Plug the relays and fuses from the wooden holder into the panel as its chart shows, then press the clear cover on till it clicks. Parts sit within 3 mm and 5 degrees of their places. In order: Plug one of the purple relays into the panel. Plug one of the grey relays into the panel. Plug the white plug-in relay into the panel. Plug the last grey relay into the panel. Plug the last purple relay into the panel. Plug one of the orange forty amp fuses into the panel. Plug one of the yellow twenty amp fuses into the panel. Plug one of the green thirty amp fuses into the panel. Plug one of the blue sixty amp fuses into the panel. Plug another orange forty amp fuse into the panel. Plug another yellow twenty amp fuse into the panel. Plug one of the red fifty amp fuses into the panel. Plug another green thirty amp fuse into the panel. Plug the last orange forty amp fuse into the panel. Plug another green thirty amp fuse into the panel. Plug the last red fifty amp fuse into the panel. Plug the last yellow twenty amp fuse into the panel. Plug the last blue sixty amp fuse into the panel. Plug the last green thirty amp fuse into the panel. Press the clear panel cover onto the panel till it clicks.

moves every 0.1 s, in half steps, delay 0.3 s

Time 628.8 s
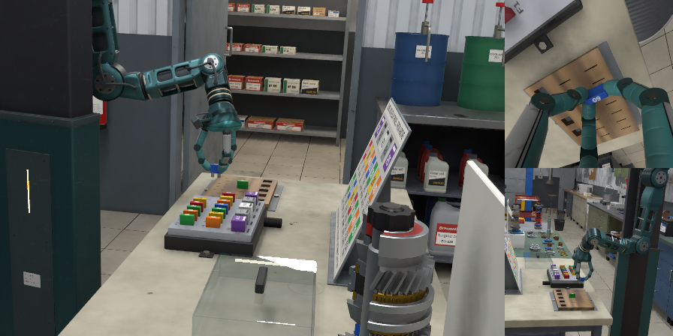C515 R482603626501600500462500593018t500490652i526515652m489506653e410557642

R487502405t500522487i473485486m529482477
R489508417t500523486i472484485m530481476
R492516433i472485485m530481476
R495524455i472485485m530481476
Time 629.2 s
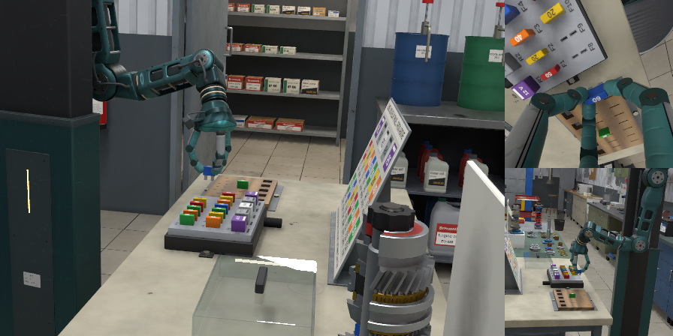C515 R479601604500600501462500593018t500490652i526515652m490506653e411557639

R496530476i472485485m530481475
R497526491t499521488i475487488m528483479
R499518498t499517491i481490492m523485484
R500508500t499517491i480490492m523485484
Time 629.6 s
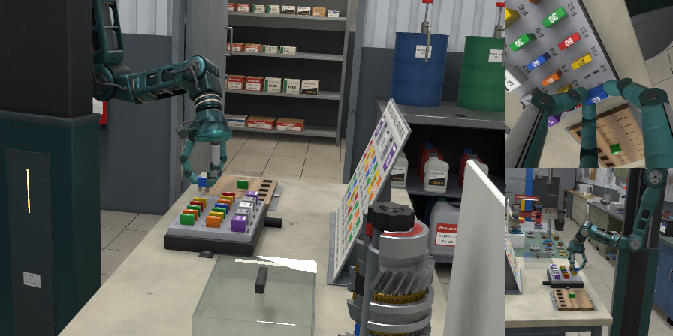C515 R477604589500600500462500593017t500490652i525515652m490506653e413556636

Rt499517491i480490492m523485484
Rt499517490i480490491m523485483
Rt499517491i480490491m523485484
Rt499517491i480490491m523485484
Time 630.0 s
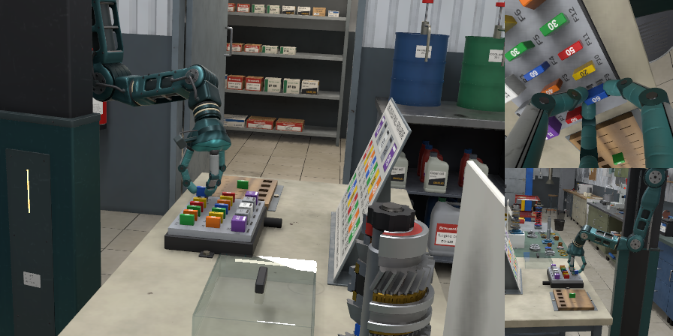C515 R477608588500600500462500593018t500490652i526515652m489506653e412556636

R498502501503502497500t499517491i480490491m523484484
R497506499504502492500t499517490i480490491m523484483
R497508499t499517490i480490491m523484483
R500510500t499517490i480490491m523484483
R500510500t499517491i480490491m523484483
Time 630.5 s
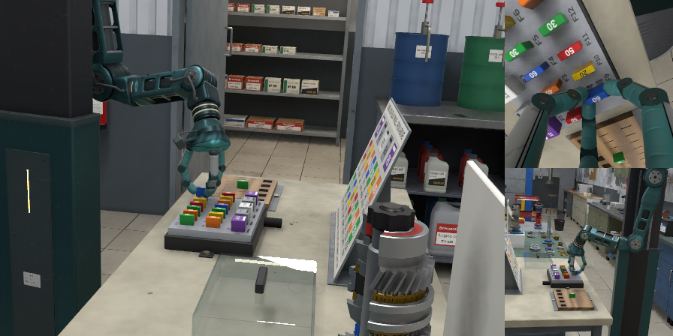C515 R477608588502600501463500593018t500490652i526515652m489506653e412556636

R500512500t499517491i480490491m523484483
R500512500501500497500t499519489i477488489m525482480
R498514501501500496500t499521487i474487487m528481477
R498514501500500494500t499523486i472486486m530480475
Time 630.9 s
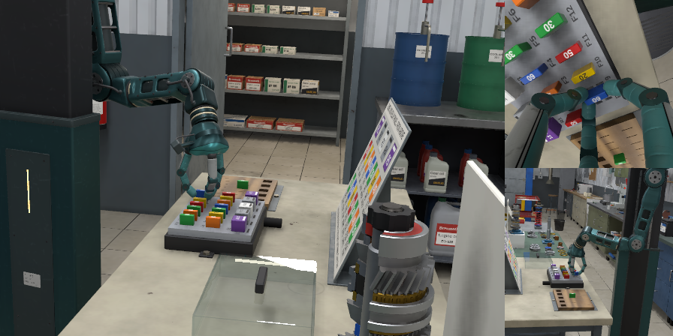C515 R477610588504600501463500593018t500490652i526515652m489506653e411557636

R496516501t499523486i472486486m530480475
R496518501499500496500t499523486i473486486m529480476
R498522501499500496500t499523486i473486486m529480476
R498522501t499523486i473486487m529480476
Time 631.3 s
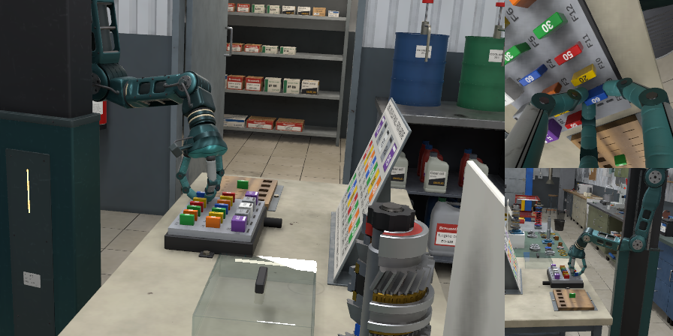C515 R477611588507600501463501593017t500490652i525514651m490506653e410557637

R498514501t499523486i473487487m529480475
R498510501501500502500t500523485i473484485m530483476
R500504500501500504500
R500502500502500506500
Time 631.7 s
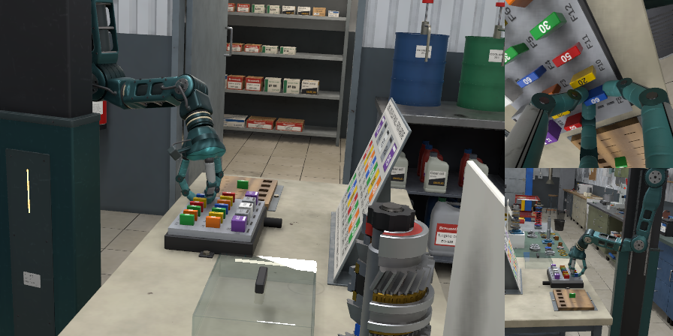C515 R477612588510600501463503593017t500490652i525514651m490506653e408557637

R501498502
R500498500501500502500
Rt500521488i476486488m528484480
Rt500519489i479488490m525485482
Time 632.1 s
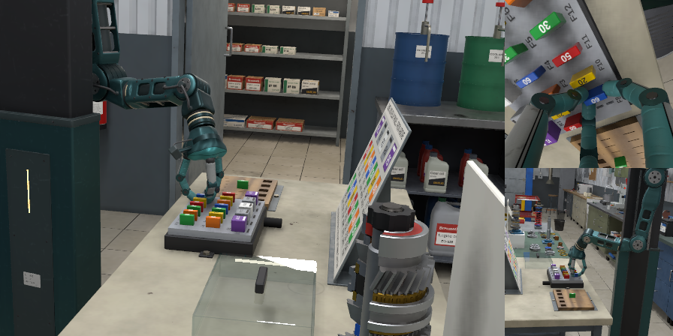C515 R477612588507600502463501593017t500490652i524514651m490506653e409557637

Rt500517491i481489492m523487485
Rt500500498i500500499m503498498
Rt500492498i508504499m497502500
Rt500492498m496502499
Rt500491499i508504499
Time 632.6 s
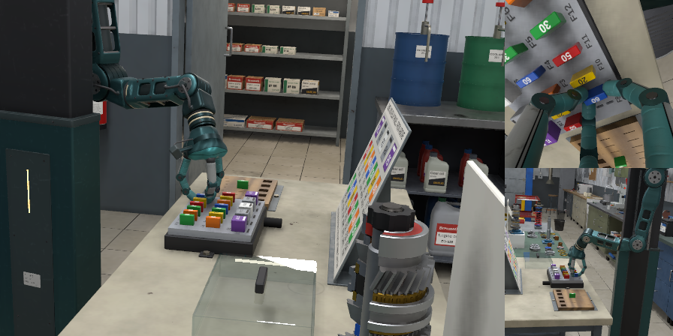C515 R477612588506600502463501593018t500490652i525514651m489506653e410557637

Rt500496501i503502500m499501500
Rt500500503i500500501m501499501
Rt500507503i498499501m502499501
Rt500507502
